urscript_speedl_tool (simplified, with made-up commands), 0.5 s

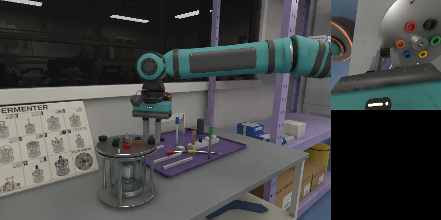R -38 222 673, 0 100 0, -97 0 26, 23. Base. Camera 1212, 0 19 98, 100 -2 0

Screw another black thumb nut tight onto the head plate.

speedl(in_tool([0.000, 0.001, 0.000, 0.00, 0.00, -0.02]), a=5)
rq_move(175)
set_base([0.000, 0.000, 0.000])
